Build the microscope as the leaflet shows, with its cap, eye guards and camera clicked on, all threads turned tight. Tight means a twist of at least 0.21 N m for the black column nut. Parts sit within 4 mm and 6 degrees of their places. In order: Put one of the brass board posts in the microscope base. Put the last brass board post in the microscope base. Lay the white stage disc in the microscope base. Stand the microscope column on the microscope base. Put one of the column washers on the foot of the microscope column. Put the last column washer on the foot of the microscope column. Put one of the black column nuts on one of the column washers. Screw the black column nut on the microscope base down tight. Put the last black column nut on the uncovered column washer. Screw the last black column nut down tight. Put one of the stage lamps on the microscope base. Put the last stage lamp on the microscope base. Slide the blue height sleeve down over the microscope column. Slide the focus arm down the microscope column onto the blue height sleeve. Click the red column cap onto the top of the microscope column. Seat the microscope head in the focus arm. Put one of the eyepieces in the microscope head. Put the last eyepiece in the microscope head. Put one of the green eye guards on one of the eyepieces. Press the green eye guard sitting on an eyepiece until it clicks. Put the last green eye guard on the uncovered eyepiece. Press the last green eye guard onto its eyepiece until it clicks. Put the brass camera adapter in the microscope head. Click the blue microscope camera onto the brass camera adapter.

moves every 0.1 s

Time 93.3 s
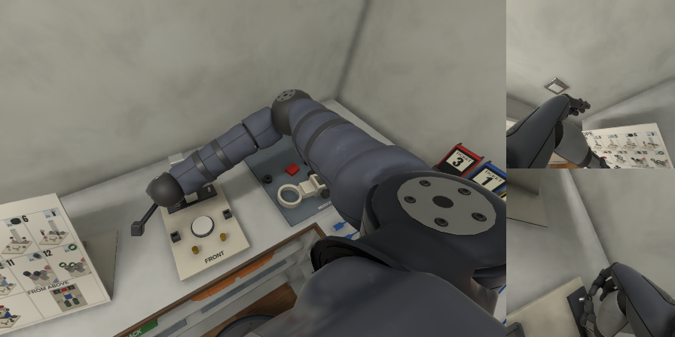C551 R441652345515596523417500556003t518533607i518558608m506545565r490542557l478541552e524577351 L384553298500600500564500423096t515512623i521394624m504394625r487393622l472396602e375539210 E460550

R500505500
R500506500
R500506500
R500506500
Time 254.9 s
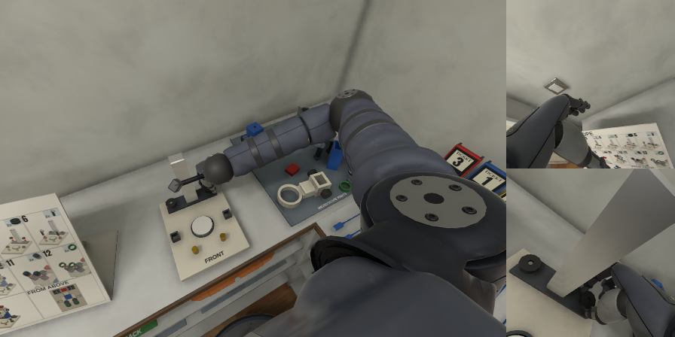C551 R467652357498600500456499590008t503531625i528562626m507545569r490542562l478541556e554577352 L383553298500600500564500423096t515512623i521394624m504394625r487393622l472396602e375539210 E460550

Rt514514496i492485494
Rt514515495i492485494
Rt514517494
Ri495483494
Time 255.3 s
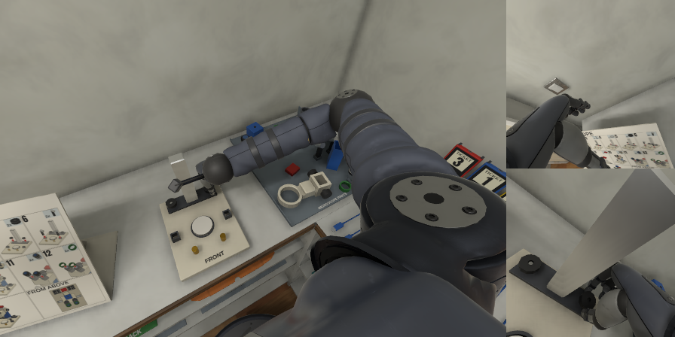C551 R467652357498600500456499590013t511527625i520566626m507545569r490542562l478541556e554577352 L383553298500600500564500423096t515512623i521394624m504394625r487393622l472396602e375539209 E460550

Rt510519494
Rt502500499i496500499
Rt500498499i499502499
Rt500496500i500504500
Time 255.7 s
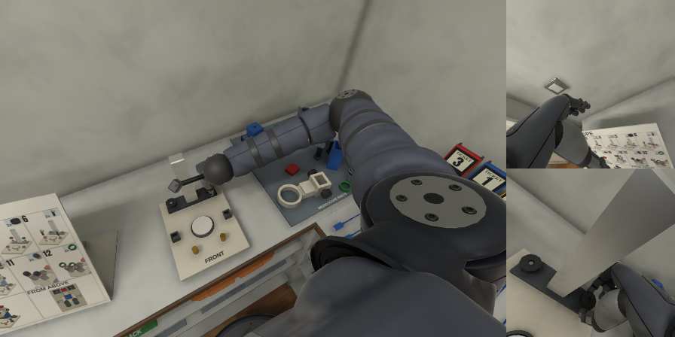C551 R467652357498600500456500590017t515525624i515569626m507545569r490542562l478541556e554577352 L383553298500600500564500423096t515512623i521394624m504394625r487393622l472396602e375539210 E460550

Rt498497500i502503500
Rt492499500i508500500
Rt485504500i513496500
Rt484507500i514493500
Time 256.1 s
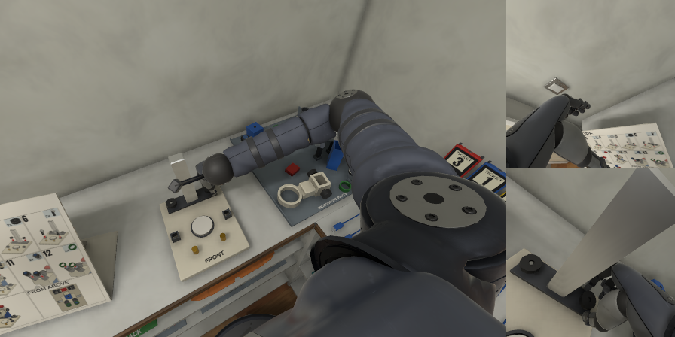C551 R467652357498600500456500590019t506523625i523569626m507545569r490542562l478541556e554577352 L383553298500600500564500423096t515512623i521394624m504394625r487393622l472396602e375539210 E460550

Rt490509500i509492500
R500500500t501512499i500489498
Rt511516499i493485496
Rt514517497i491483494
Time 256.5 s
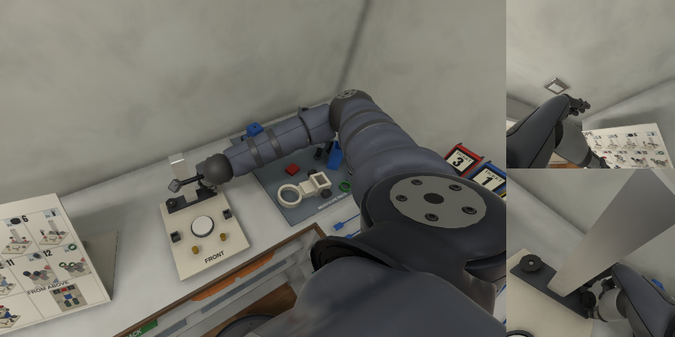C551 R467652357498600500456500590005t499533625i530561626m507545569r490542562l478541556e554577352 L383553298500600500564500423096t515512623i521394624m504394625r487393622l472396602e375539210 E460550

Rt516511499i492486495
hold
Rt515512498i492486495
Rt516513497
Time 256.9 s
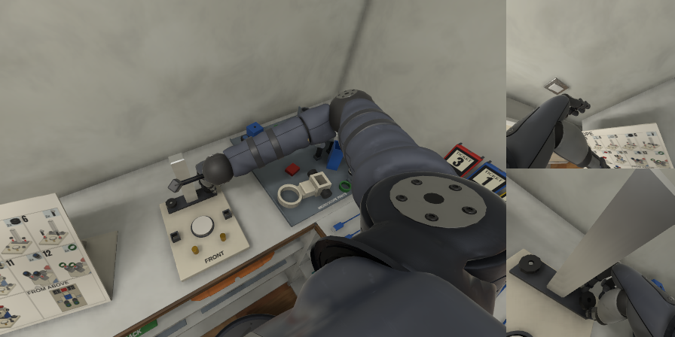C551 R467652357498600500456500590009t502530625i527563626m507545569r490542562l478541556e554577352 L383553298500600500564500423096t515512623i521394624m504394625r487393622l472396602e375539209 E460550

Rt516515496i493485494
Rt515516495i493484494
Rt515518494i494483493
Ri496482494
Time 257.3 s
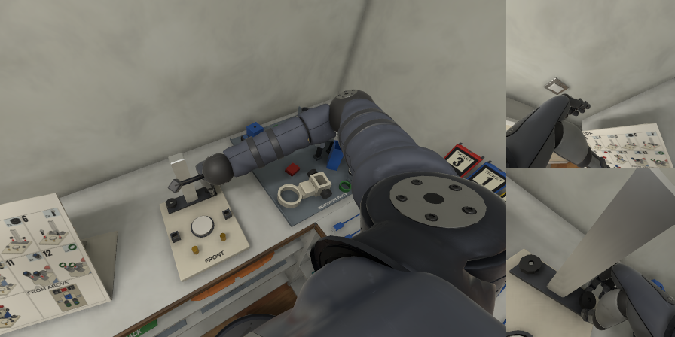C551 R467652357498600500456499590015t512526625i519566626m507545569r490542562l478541556e554577352 L383553298500600500564500423096t515512623i521394624m504394625r487393622l472396602e375539210 E460550

Ri498481494
Rt501499499i497501499
Rt499496499i499504499
Rt498496500
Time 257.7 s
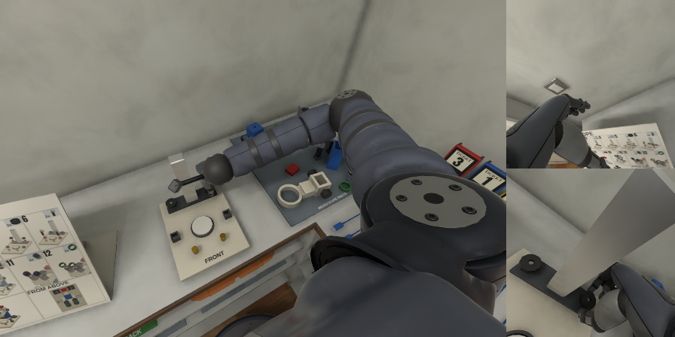C551 R467652357498600500456500590019t515524624i515570625m507545569r490542562l478541556e554577352 L383553298500600500564500423096t515512623i521394624m504394625r487393622l472396602e375539210 E460550

Rt493498500i505501500
Rt487502500i511498501
Rt484507499i515494500
Rt487508500i513492500
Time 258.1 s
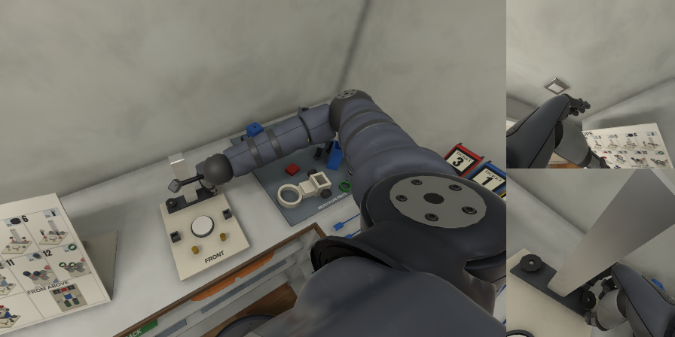C551 R467652357498600500456500590014t500526624i529566626m507545569r490542562l478541556e554577352 L383553298500600500564500423096t515512623i521394624m504394625r487393622l472396602e375539210 E460550

Rt496510500i504491499
Rt507514499i495487497
Rt514517498i491483495
Rt516511499i492486496
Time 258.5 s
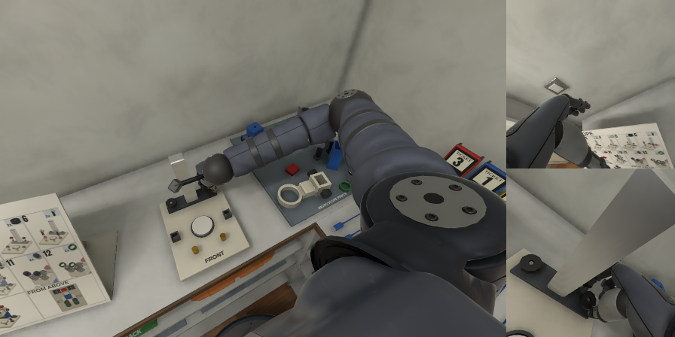C551 R467652357498600500456500590004t500534625i530560626m507545569r490542562l478541556e554577352 L383553298500600500564500423096t515512623i521394624m504394625r487393622l472396602e375539210 E460550

hold
Rt515511498i492486494
Rt514513497
Rt515514496i493485494
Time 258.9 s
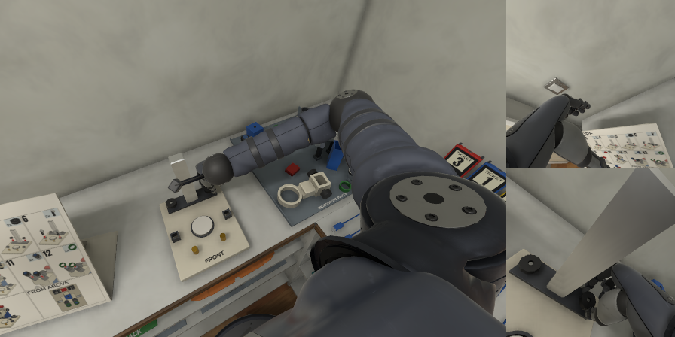C551 R467652357498600500456499590009t504529625i526563626m507545569r490542562l478541556e555577352 L383553298500600500564500423096t515512623i521394624m504394625r487393622l472396602e375539209 E460550

Rt514516495i493485494
Rt514517494
Rt513519494i495483494
hold
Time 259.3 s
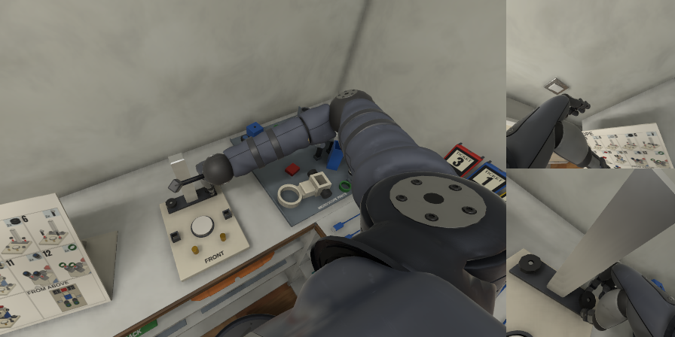C551 R467652357498600500456499590014t513526625i517566626m507545569r490542562l478541556e554577352 L383553298500600500564500423096t515512623i521394624m504394625r487393622l472396602e375539209 E460550

Rt503500499i496500499
Rt501497499i498503499
Rt500496500i499504500
Rt497497500i503502500
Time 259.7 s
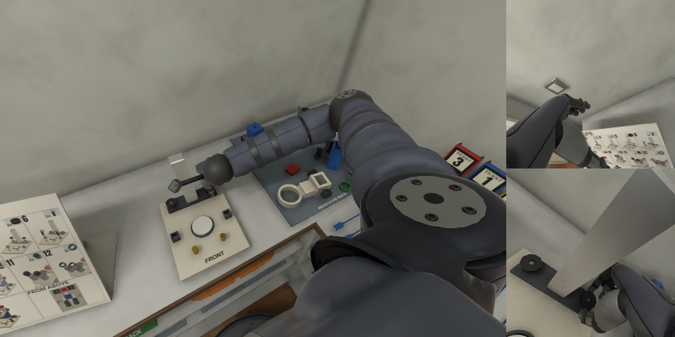C551 R467652357498600500456500590020t514523625i515570626m507545569r490542562l478541556e554577352 L383553298500600500564500423096t515512623i521394624m504394625r487393622l472396602e375539210 E460550

Rt491500500i510499500
Rt485505500i514495500
Rt485508500i514492500
Rt492509500i507492500
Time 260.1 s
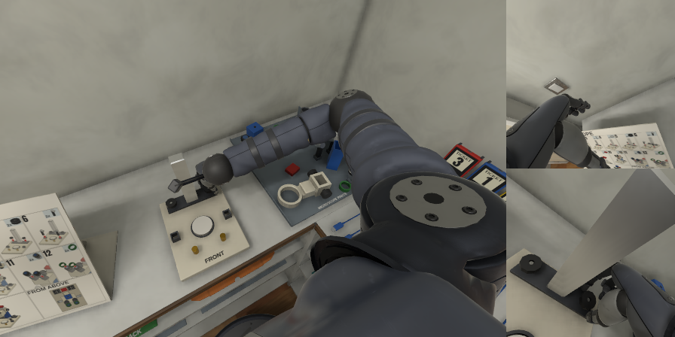C551 R467652357498600500456500590012t498528625i531564626m507545569r490542562l478541556e554577352 L383553298500600500564500423096t515512623i521394624m504394625r487393622l472396602e375539210 E460550

R500500500t503512499i498489498
Rt512516498i492484495
Rt514517497i491483494
Rt516511499i493486495
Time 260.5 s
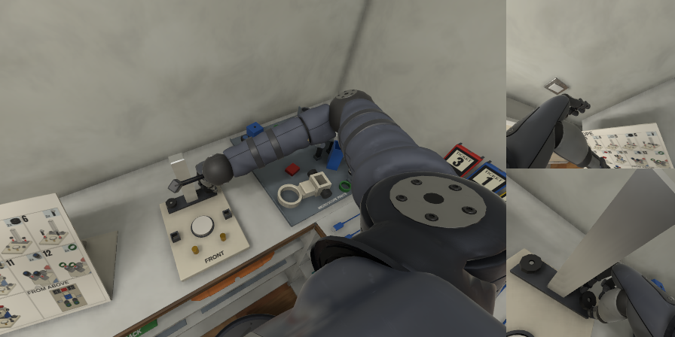C551 R467652357498600500456500590004t499534624i529560626m507545569r490542562l478541556e554577352 L383553298500600500564500423096t515512623i521394624m504394625r487393622l472396602e375539210 E460550

Ri493486495
Rt516512498i492486495
Rt515514496i491485494
Rt515515495i492485493
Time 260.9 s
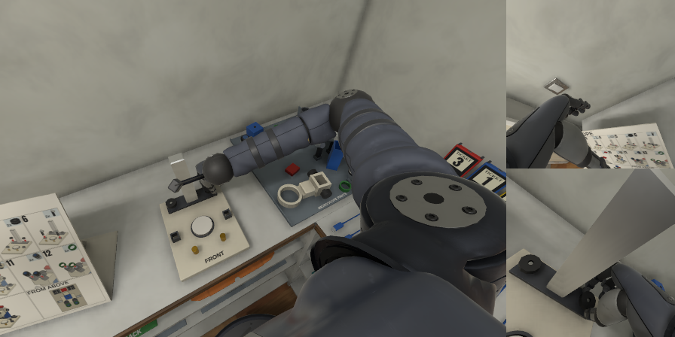C551 R467652357498600500456499590011t506528625i524564627m507545569r490542562l478541556e554577352 L383553298500600500564500423096t515512623i521394624m504394625r487393622l472396602e375539209 E460550

Rt514517494i494483493
Rt513519494i496483494
Ri497482494
hold
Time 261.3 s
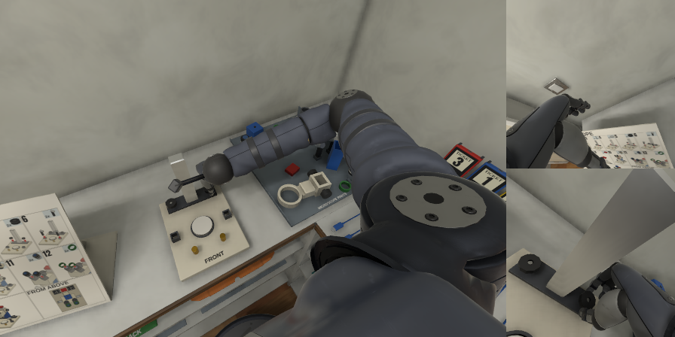C551 R467652357498600500456499590014t515527625i516566626m507545569r490542562l478541556e554577352 L383553298500600500564500423096t515512623i521394624m504394625r487393622l472396602e374539209 E460550

Rt501498499i498502500
Rt499495499i499504500
Rt497496500i501504500
Rt493498500i507501500
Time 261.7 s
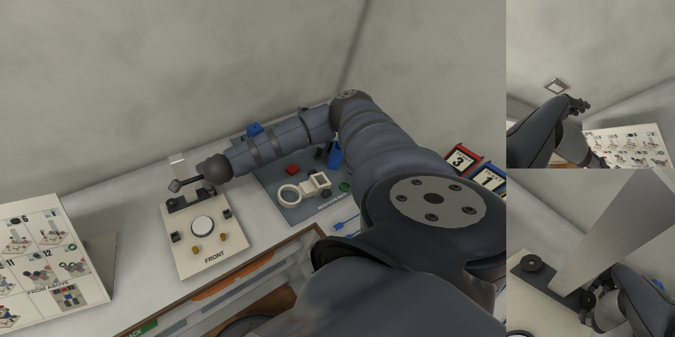C551 R467652357498600500456500590020t514522625i516570626m507545569r490542562l478541556e554577352 L383553298500600500564500423096t515512623i521394624m504394625r487393622l472396602e375539210 E460550

Rt487503500i513497500
Rt484507500i515493500
Rt488509500i510492500
Rt499511500i502490499
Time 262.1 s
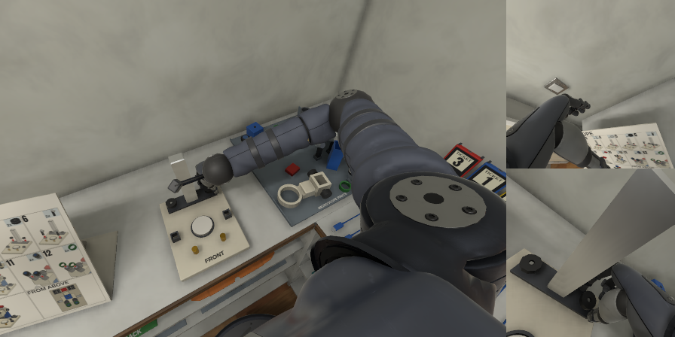C551 R467652357498600500456500590010t497529625i532563626m507545569r490542562l478541556e554577352 L383553298500600500564500423096t515512623i521394624m504394625r487393622l472396602e375539210 E460550

Rt509515499i494486497
Rt514517497i491483494
Rt516511499i492486495
hold
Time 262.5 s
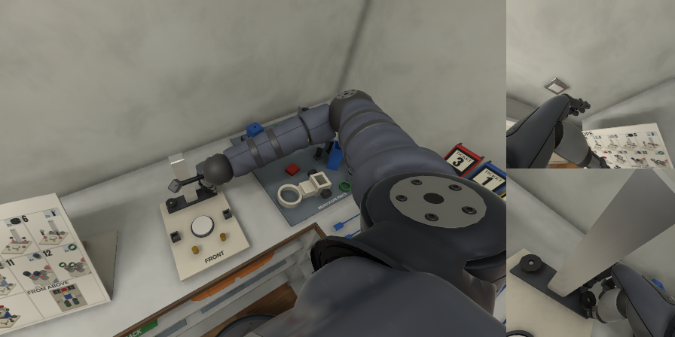C551 R467652357498600500456499590006t501532625i529561626m507545569r490542562l478541556e554577352 L383553298500600500564500423096t515512623i521394624m504394625r487393622l472396602e375539210 E460550

Rt515511498i492486494
Rt515513497i492486494
Rt515515495i492485493
Rt514516495
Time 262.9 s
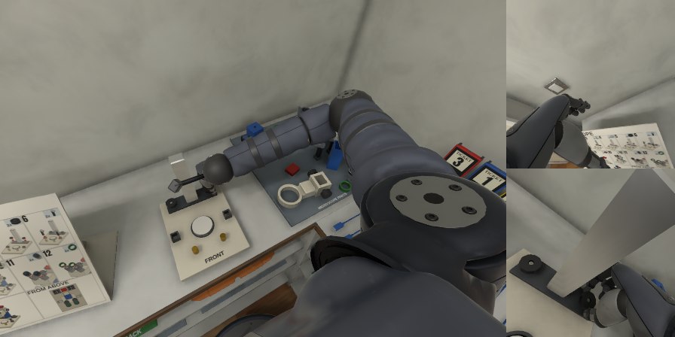C551 R467652357498600500456500590012t507528625i523565626m507545569r490542562l478541556e554577352 L383553298500600500564500423096t515512623i521394624m504394625r487393622l472396602e375539209 E460550

Rt514518494i495483493
Ri496482494
Rt511520494
Rt503500500i496500500
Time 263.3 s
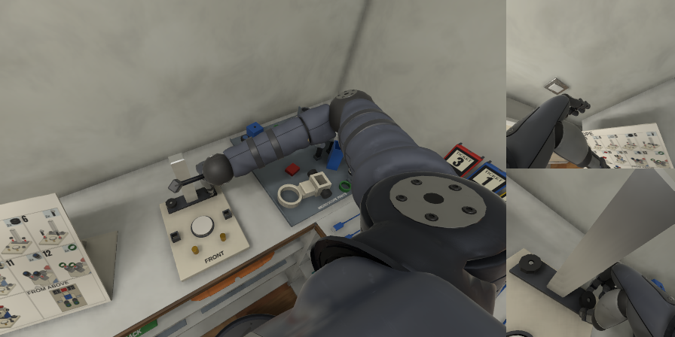C551 R467652357498600500456499590015t515526625i517567626m507545569r490542562l478541556e554577352 L383553298500600500564500423096t515512623i521394624m504394625r487393622l472396602e375539209 E460550

Rt501497499i498503499
Rt500496499i499504499
Rt496497500i504502500
Rt489500500i510499500
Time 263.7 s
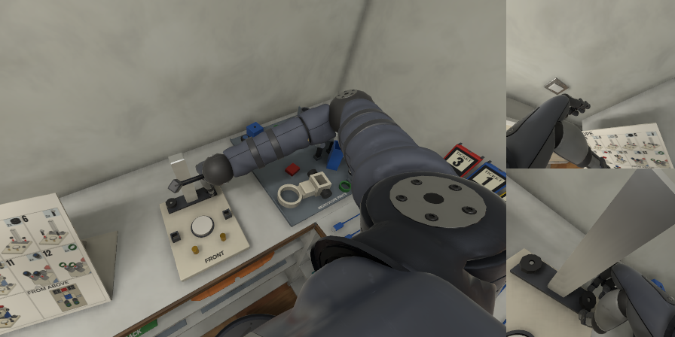C551 R467652357498600500456500590021t512522625i518571626m507545569r490542562l478541556e554577352 L383553298500600500564500423096t515512623i521394624m504394625r487393622l472396602e375539210 E460550

Rt484505500i514494500
Rt485508500i513492500
Rt494510500i506491500
Rt505514500i497487498
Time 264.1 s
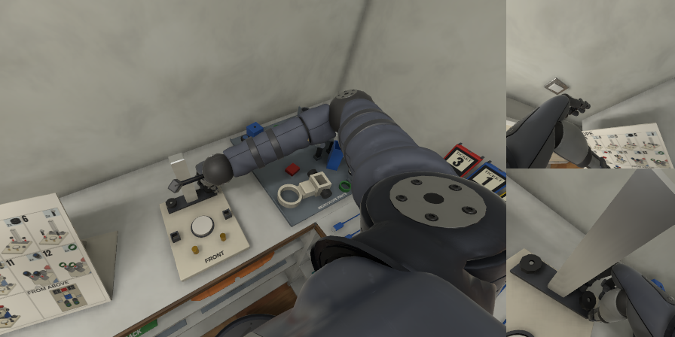C551 R467652357498600500456500590007t497531625i532561626m507545569r490542562l478541556e554577352 L383553298500600500564500423096t515512623i521394624m504394625r487393622l472396602e375539210 E460550

Rt513517498i491483495
Rt517512499
hold
Rt515511498i493486495
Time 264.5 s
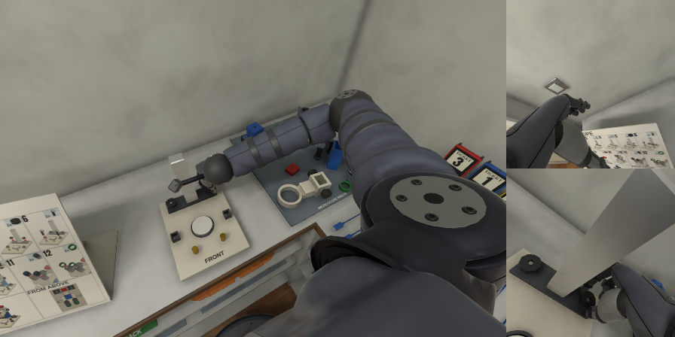C551 R467652357498600500456499590007t503531625i529561626m507545569r490542562l478541556e554577352 L383553298500600500564500423096t515512623i521394624m504394625r487393622l472396602e375539210 E460550

Rt514513497i492486494
Rt514514496
Rt514516495i493484493
Rt514517494i494484493
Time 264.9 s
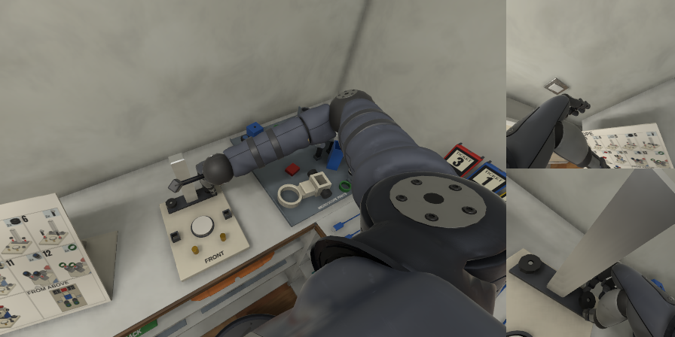C551 R467652357498600500456499590012t508528625i523565626m507545569r490542562l478541556e554577352 L383553298500600500564500423096t515512623i521394624m504394625r487393622l472396602e375539209 E460550

Rt512519494i494483494
Rt511519494
Rt502500500i496500500
Rt501498499i499502500
